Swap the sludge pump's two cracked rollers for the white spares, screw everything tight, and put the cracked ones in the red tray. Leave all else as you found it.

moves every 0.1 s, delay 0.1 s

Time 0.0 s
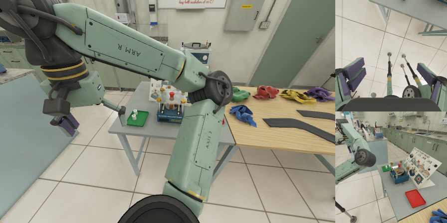C540 R453563302500600500599500516120e530545319

hold
B502502497
B509509488
B518517476
B526525465
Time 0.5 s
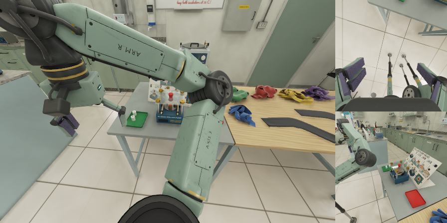C540 R453563302500600500599500516120e530545319

B533531456
B537535450
B538535449
B537534450
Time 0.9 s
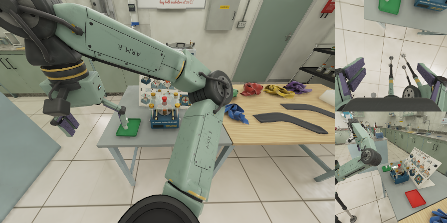C540 R453563302500600500599500516120e531545319

B533531454
B527526462
B520520472
B513512483
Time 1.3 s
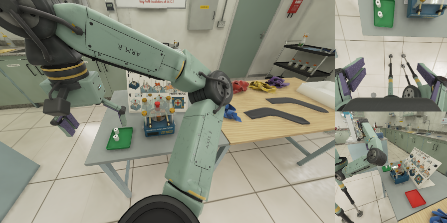C540 R453563302500600500599500516120e531545319

hold
hold
hold
hold
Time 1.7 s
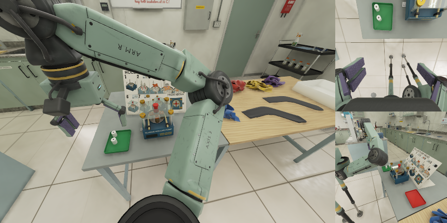C540 R453563302500600500599500516120e530545319

hold
hold
R502503510500524500460
R503506520500547500460
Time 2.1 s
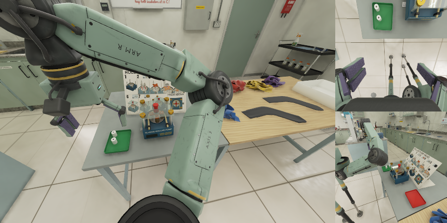C540 R453564304500600500600500503120e532544318

R504507527500556500460
R504508530500558500460
R505509531500557500460e513488483
R506509532501557501460e507501496
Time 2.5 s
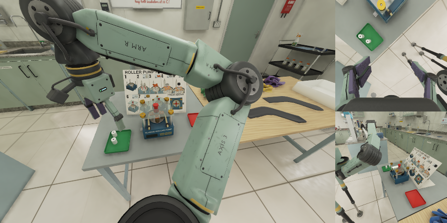C540 R455567316500600499568499427091e540536308

R505510531501556501460e504507502
R504510531500556500460e503503501
R504509531500557500500e501504503
R505509531501557500500e500507505
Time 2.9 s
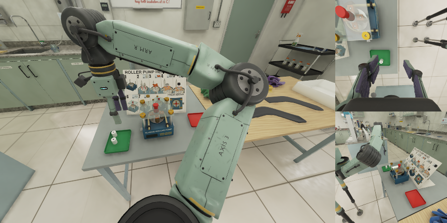C540 R458572330500600499490499400054e541538309

R505510531501556500500e500504502
R504509531501557500500e498504504
R504509531501558500500e497502503
R505510530500556500500e497505505
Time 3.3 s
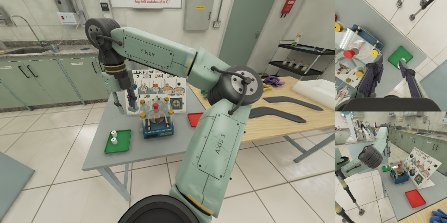C540 R460575343500600500419500442042e540540311

R505510531500556500500e496502504
R504510531501558500500e495505507
R504510531501558499500e494503505
R505510531500557500500e493507508
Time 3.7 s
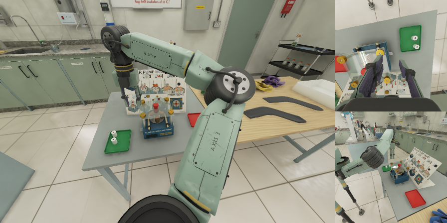C540 R462580356500600500402500522042e538542313

R505510531501558500500e493503506
R505510530501557500500e493504507
R504510531501558500500e491505508
R504512530500556500500e490503507
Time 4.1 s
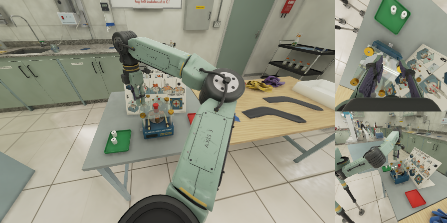C540 R464584370499600500453500588042e534544317

R504513527500554500500e490498504
R504513522501549499500e492497502
R502514513501532500500
R500514504501511500477
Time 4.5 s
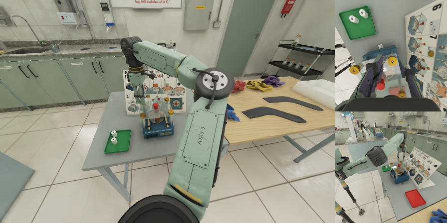C540 R466590379500600500518500598042e531544318

R500510500
R500504500
R500501500500500500500
hold
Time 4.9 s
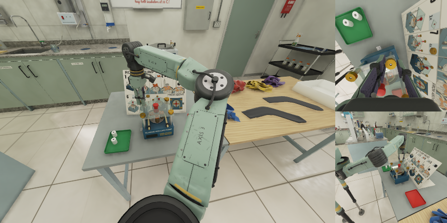C540 R466593379500600500519500598026e532545319

hold
hold
R500500501500500500492
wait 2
R500500501500475500500
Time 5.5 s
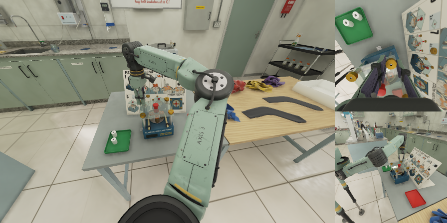C540 R466593379500600500519500598025e532545319

R500500501500450500500
R500500501500440500500
R500500500500440500500
R500500500500440500500
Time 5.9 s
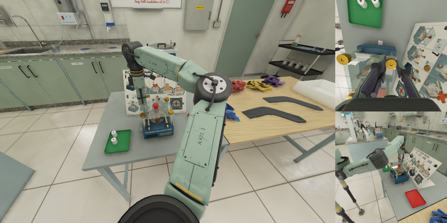C540 R466593379500600500453500588025e532550321

R500500500500438500500
R500500501500438500500
R500500500500439500500
R500500500500439500500
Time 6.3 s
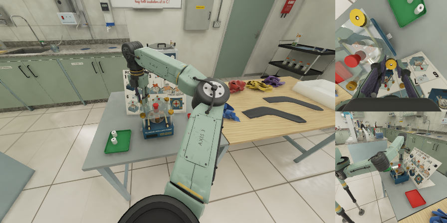C540 R466593379500600500402500518025e532554322

R500500500500439500500
R500500500500440500500e500502501
R500500500500438500500
R500500500500439500500
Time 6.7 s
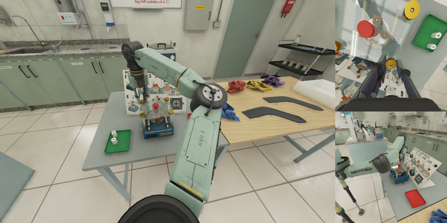C540 R466593379500600500425500434025e532557323

R500500500500439500500e500497499
R500500500500439500500
R500500501500440500500
R500500501500439500500e499500500
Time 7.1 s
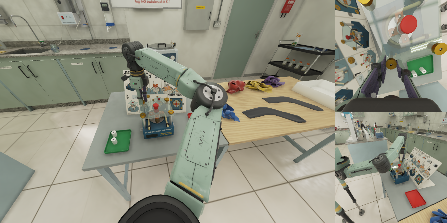C540 R466593379500600500504500400025e533558324

R500500500500439500500e499493498
R500500501500440500500
R500500501500440500500
R500500501500440500500e500497499
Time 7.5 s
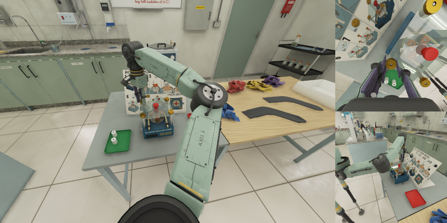C540 R466592379500600500581500442025e532558324

R500500501500443500500
R500500501500461500500
R500500501500488500510
R500500501500520500509
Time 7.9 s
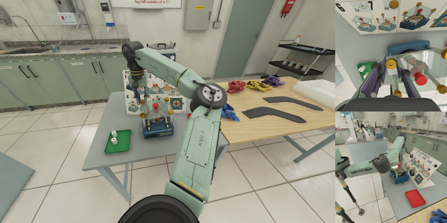C540 R466592379500600500600500504025e532557324

R500500500500547500500
R500499500500559500500
R500499499500560500500e500485494
R500500500500561500500
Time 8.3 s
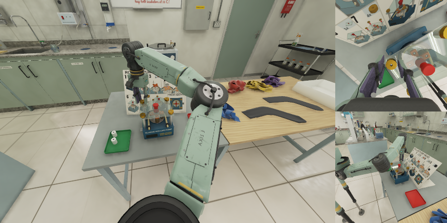C540 R466592379500600500581500442034e532553322

R500500500500561500500
R500500500500560500500
R501500500500561500500
R500500500500562500500e500495497
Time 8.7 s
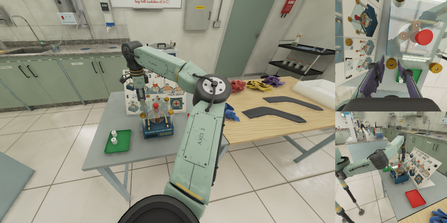C540 R466592379500600500517500401034e532548320

R500500500500560500500e501499499
R500500500500561500500e501500500
R500500500500560500500e501501500
R500500500500560500500
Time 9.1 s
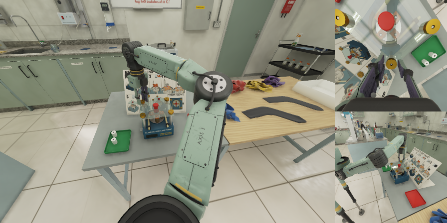C540 R466593379500600500432500426034e532547319

R500500500500560500500e501502500
R500499500500561500500
R500501500500562500500e501501500
R500500500500560500500e501501500
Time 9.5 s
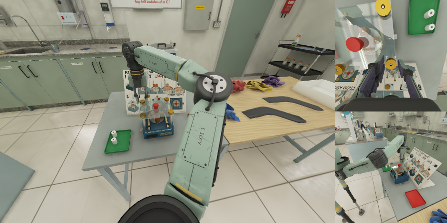C540 R466592379500600500402500518034e532546319

R500500500500560500500e500500500
R500500500500560500500e500501501
R500500500500561500500
R500500500500560500500e500502501
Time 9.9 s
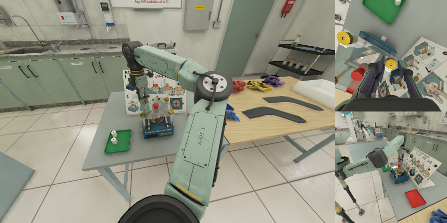C540 R466593379499600500453500588034e532546319

R500499500500556500484
R500500500500537500500
R500500500500512500500
R500500500500479500500e500509505
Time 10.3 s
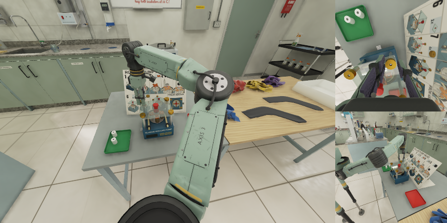C540 R466592379500600501515499599029e532545319

R500500500500453500500
R500500500500441500500
R500500500500440500492
R500500500500438500500
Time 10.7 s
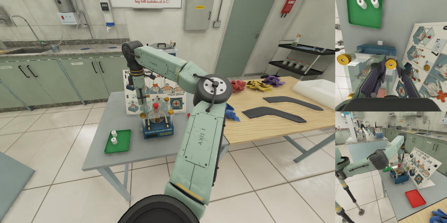C540 R466592379500600500452500588025e532551321

R500500500500440500500
R500500500500440500500
R500500500500440500500
R500500501500439500500
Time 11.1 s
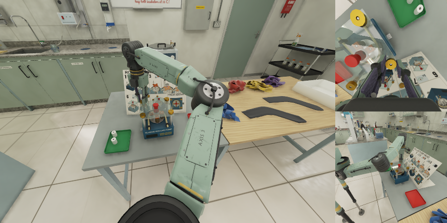C540 R466592379500600500402500517025e532556323

R500500501500439500500e500501500
R500500501500440500500
R500500501501439500500
R500500501501439500500e501498499
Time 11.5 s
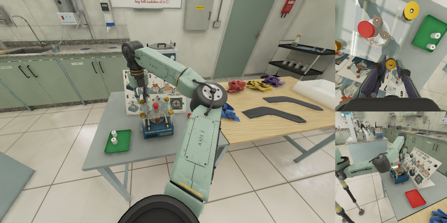C540 R466592379500600500425500434025e532557324

R500500501500440500500e501494497
R500500501500440500500
R500500501500439500500e500503501
R500500501500440501500e500497499
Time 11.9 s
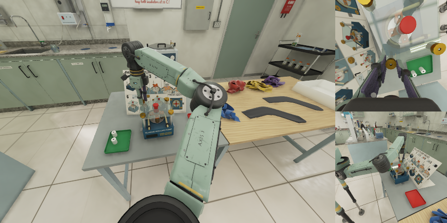C540 R466592379500600500505500400025e532557324

R500500501500440501500
R499500501500440500500
R499500501500438500500e499496499
R499500501500438500500
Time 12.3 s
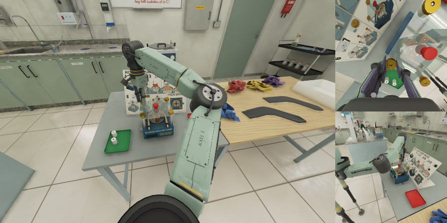C540 R466592379500600500581500441025e532557323

R500500500501443500510
R499500500500464500509
R499500500500484500500
R500500500500495500500
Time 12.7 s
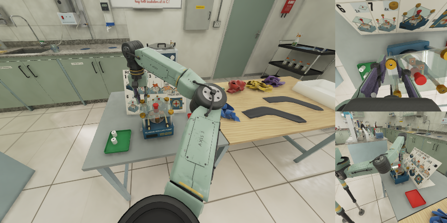C540 R466592379500600500600500504033e532558324

hold
hold
hold
hold
hold
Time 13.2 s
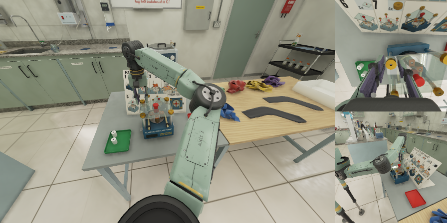C540 R466592379500600500600500507034e532558324

R500500500500525500500
R500500500500550500500
R500500500500560500500
R500500500500560500500
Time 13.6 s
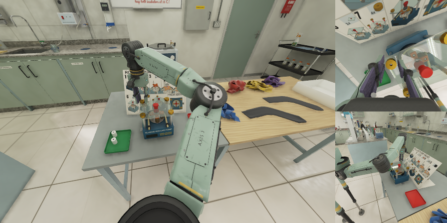C540 R466592379500600500587500451034e532555323

R500500500500561500500
R500500500500561500500
R500500500500561500500e500485493
R500500500500561500500
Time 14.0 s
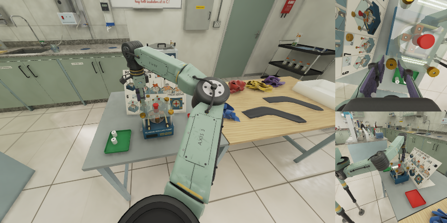C540 R466592379500600500516500401034e532550321

R500499500500561500500
R500500500500561500500e501497498
R500500500500561500500
R500500500500560500500e501501500
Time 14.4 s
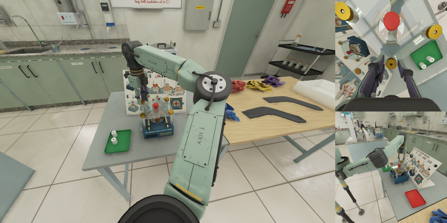C540 R466592379500600500441500419034e532547320

R500499500501560500500e501501500
R500500500500561500500
R500500500500560500500e500500500
R500500500500562500500
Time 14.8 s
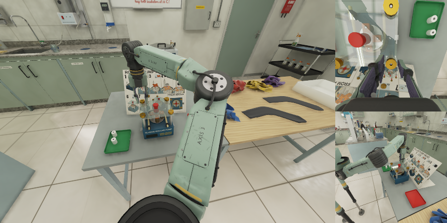C540 R466592379500600500400500507034e532546319

R500501500500560500500e501503501
R500500500500559500500e500503502
R500500500500560500500e500502501
R500500500500560500500e500500500
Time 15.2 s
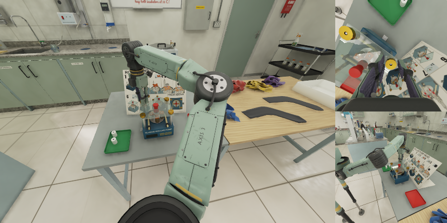C540 R466592379500600500443500582034e532547319

R500500500500561500500
R500500500500558500485
R500499500500537500500
R500500500500511500500
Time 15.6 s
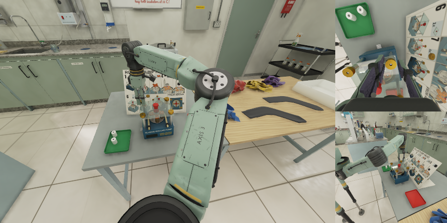C540 R466592379500600501516500599030e531543318

R500500500500479500500
R500500500499453500500
R500500500500441500500e503518508
R500500500500439500492
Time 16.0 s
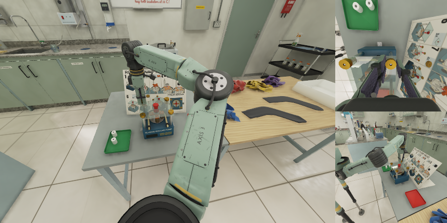C540 R466592379500600500462500593025e532548320

R501500500500439500500
R501500500500439500500
R501500500500439500500
R500500501500439500500
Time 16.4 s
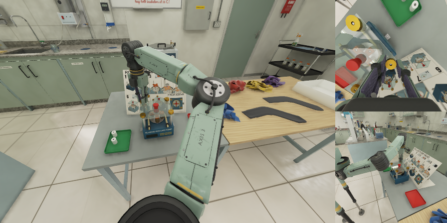C540 R466592379500600500404500528025e532553322

R500500501500440500500
R500500501500439500500
R500500501500439500500e500501500
R500500501500439500500
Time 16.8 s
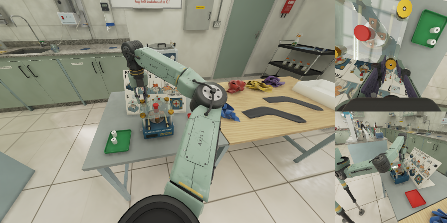C540 R466592379500600500418500443025e532556323

R500500501500438501500
R500500501500439501500e500502501
R500500501500440501500e500493498
R500500501500439500500
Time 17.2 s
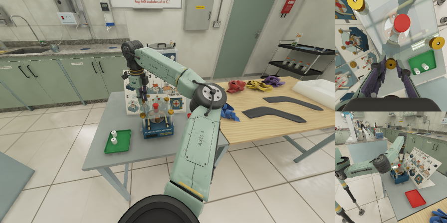C540 R466592379500600500494500400025e532556323

R500500501500439500500
R499500501500438501500e500498499
R499500501500440501500
R499500501500438500500
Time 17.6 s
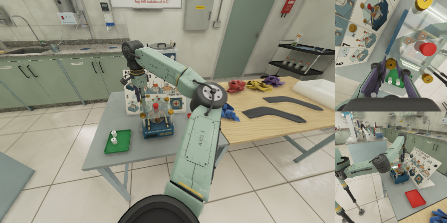C540 R466592379500600500566500425025e532556323

R499500501500439500500e500498499
R499500500500444501500e501494498
R499500500501463500500
R499500500500488500510
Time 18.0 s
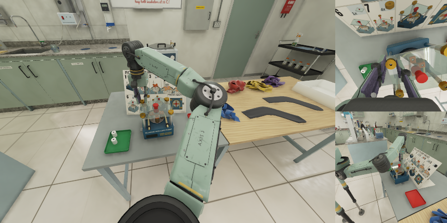C540 R466592379500600500600500502025e532556323

R499500500500520501509
R500500500500547500500
R501500500500559500500
R500500500500561500500
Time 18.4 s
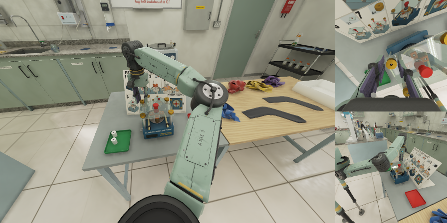C540 R466592379500600500587500451034e532554322

R500500500500561500500
R500500500500560500500
R500500500500561500500
R501500500500561500500
